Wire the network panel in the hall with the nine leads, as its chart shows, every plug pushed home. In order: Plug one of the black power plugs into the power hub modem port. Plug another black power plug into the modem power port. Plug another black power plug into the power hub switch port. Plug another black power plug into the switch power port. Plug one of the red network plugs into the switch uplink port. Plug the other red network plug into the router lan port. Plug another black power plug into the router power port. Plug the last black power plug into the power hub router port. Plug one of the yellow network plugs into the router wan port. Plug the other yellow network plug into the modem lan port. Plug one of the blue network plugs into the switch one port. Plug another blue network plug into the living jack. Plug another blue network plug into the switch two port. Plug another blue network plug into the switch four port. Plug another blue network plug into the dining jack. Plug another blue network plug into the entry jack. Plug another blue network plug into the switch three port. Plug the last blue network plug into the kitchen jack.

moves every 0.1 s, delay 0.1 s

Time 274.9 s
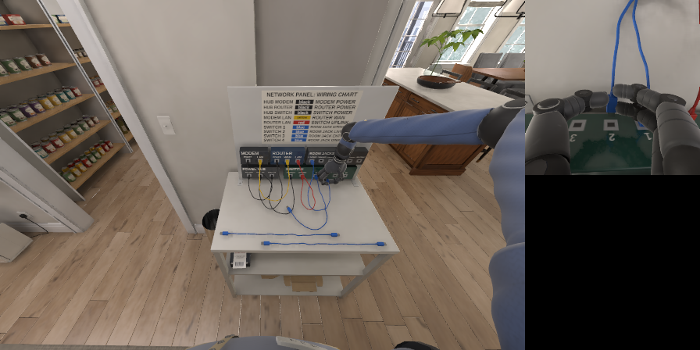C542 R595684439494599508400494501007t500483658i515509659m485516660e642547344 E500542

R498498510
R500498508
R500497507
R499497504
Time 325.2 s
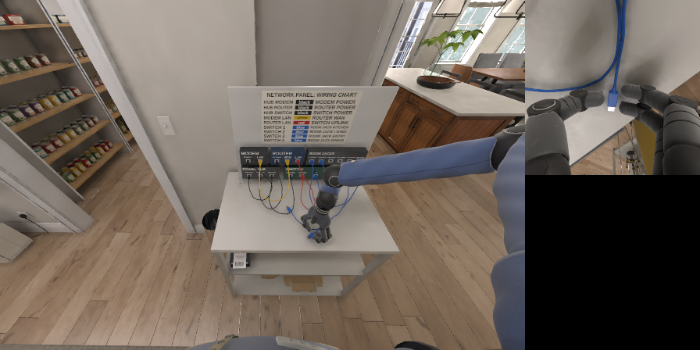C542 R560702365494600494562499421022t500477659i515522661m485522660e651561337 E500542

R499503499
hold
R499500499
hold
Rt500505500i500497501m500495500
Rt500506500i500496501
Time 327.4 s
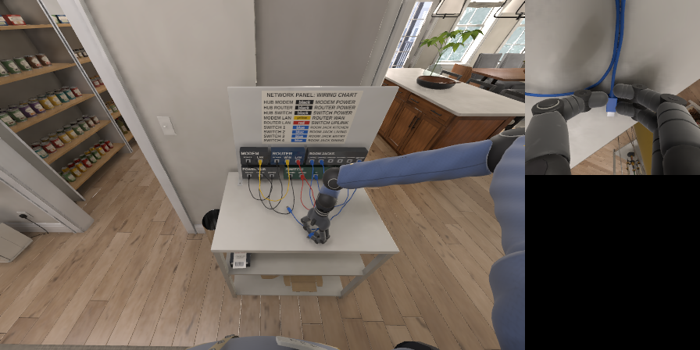C542 R560704365494600495561500421008t500482658i515510659m485516660e652561337 E500542

R501482499500501500500
R504476499500503500500t500513493
R507473501500509500500i500490495m500489495
R510473504500515500500
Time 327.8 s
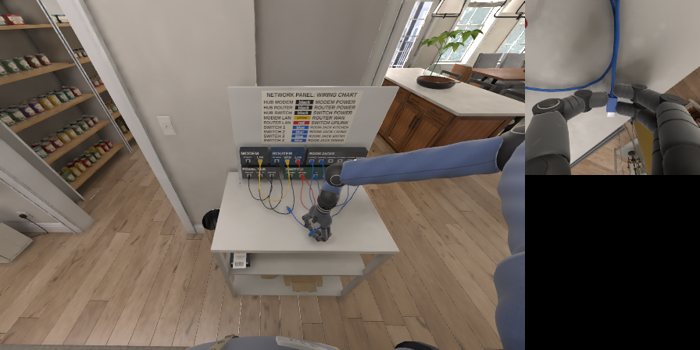C542 R562696364493600495559500419007t500483658i515510659m485515660e655557333 E500542

R512477510500518500500
R514482515500518500500
R515488518500518499500
R516491521500519499500e506494493
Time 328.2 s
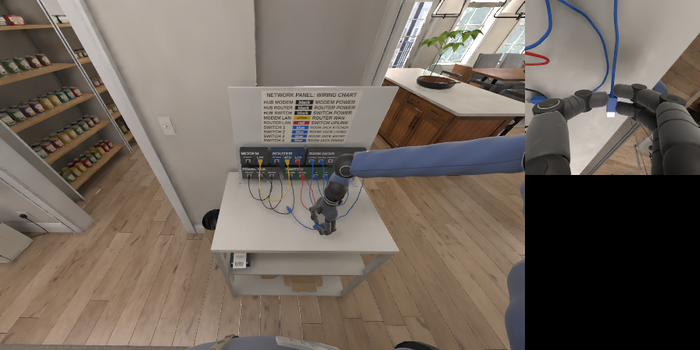C542 R567687370492600497535500406007t500483658i515510660m485515660e660554328 E500542

R516491521500518500500
R516490519500518500500
R516488518500518500500
R516487518500518500500
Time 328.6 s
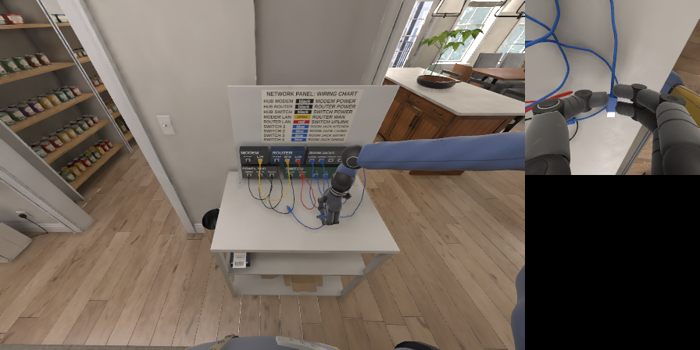C542 R575683379491600499508500400007t500483658i515510660m485515660e663551324 E500542

R516487518501518499500
R516487518501518499500
R516486518500518500500e505495494
R516485518500518500500e504494495
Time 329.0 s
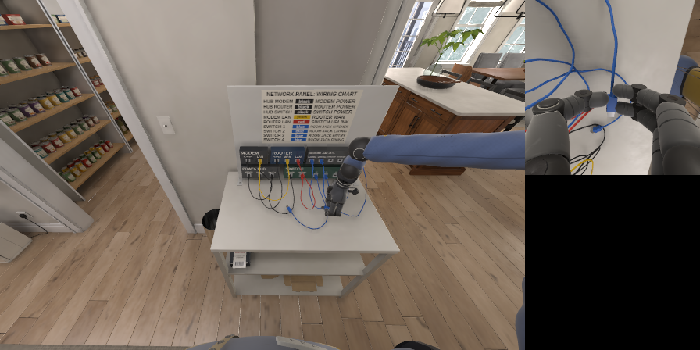C542 R582678387491600502481500402007t500483658i515509659m485515660e666550321 E500542

R516485517501518499500e504496495
R516486516501518499500e502499496
R515484518500518500500e502498497
R515485518500518500500e503498497
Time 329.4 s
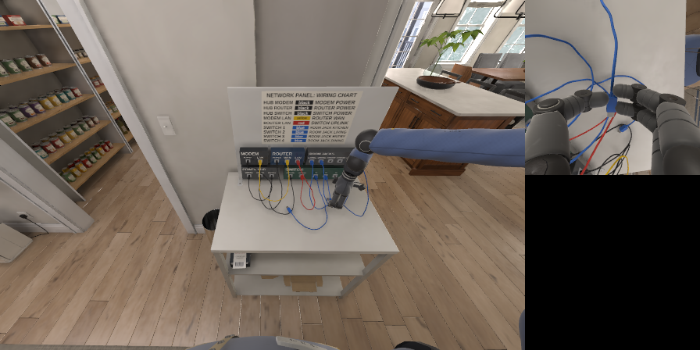C542 R590672395492600504455500411007t500483658i515509659m485515660e667548319 E500542

R516486519501518499500e501497499
R516490518500517499500e498499502
R516490519500518500500e498500502
R516491521501518500500
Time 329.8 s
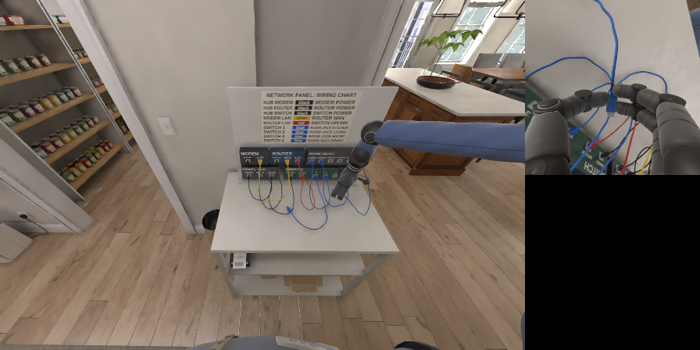C542 R597667404493600506433500426007t500483658i515509659m485515660e667547319 E500542

R515496521501518499500
R513501521501518499500
R511507521501518499500
R510512520501518499500
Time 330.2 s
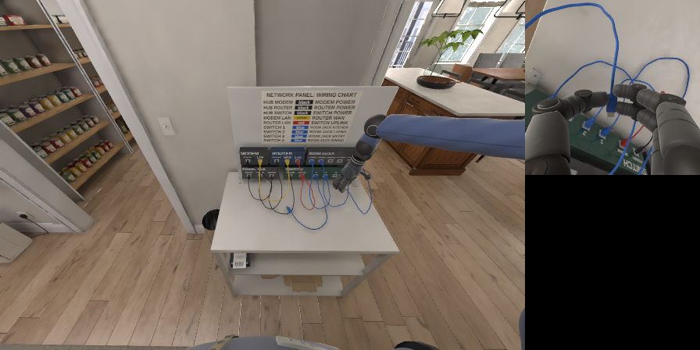C542 R603667413495600508417500445007t500483658i515509659m485515660e666548321 E500542

R507515520501518500500
R505517519501518500500
R504517519501518499500e488511516
R503516520501518499500
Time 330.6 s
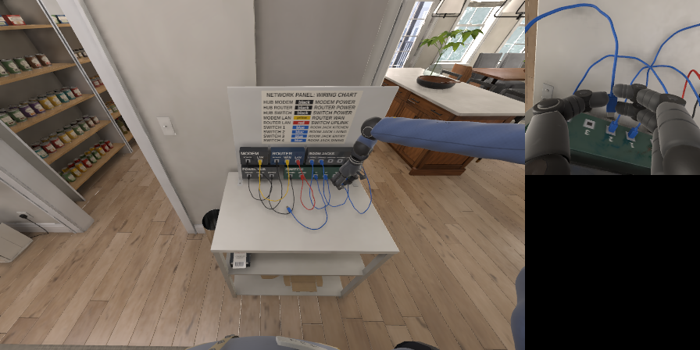C542 R608675423497600509404500473007t500483658i515509659m485515660e660554327 E500542

R501514522501518500500
R501514521501517500500
R501512520501513499500
R500509516501508499500
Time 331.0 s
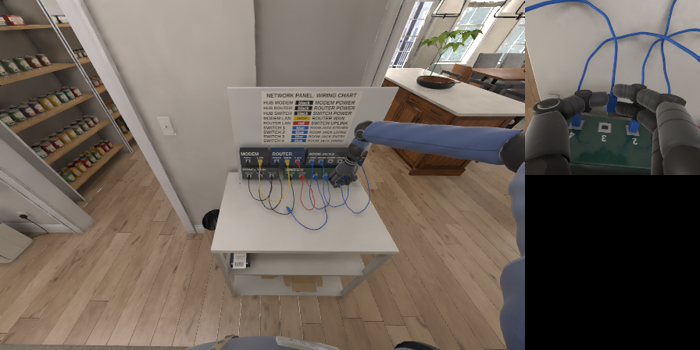C542 R609683432500600509400500498007t500483658i515509659m485515660e654559334 E500542

R499504509
R499499502501501500500
hold
hold
